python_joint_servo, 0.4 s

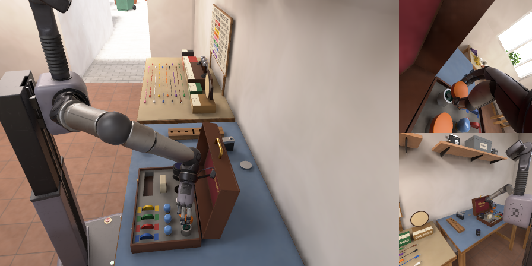R joints 127 61 16 92 74 91 -35, 376 -504 104, -13 -22 -97, -47 -84 26, 34, tips 13 15 104, 20 62 105, 5 62 105, -8 36 47. Torso joints 832. Base. Camera 194 -1010 803, 32 77 -56, 93 -36 4
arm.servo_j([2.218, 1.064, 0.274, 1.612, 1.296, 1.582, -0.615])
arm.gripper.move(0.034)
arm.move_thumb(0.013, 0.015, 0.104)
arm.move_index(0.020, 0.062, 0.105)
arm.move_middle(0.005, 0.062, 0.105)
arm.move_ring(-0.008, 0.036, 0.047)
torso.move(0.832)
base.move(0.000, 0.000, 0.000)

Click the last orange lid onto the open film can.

arm.servo_j([2.149, 1.051, 0.296, 1.584, 1.312, 1.539, -0.593])
arm.gripper.move(0.019)
arm.move_thumb(0.014, 0.033, 0.101)
arm.move_index(0.019, 0.053, 0.103)
arm.move_middle(0.005, 0.054, 0.102)
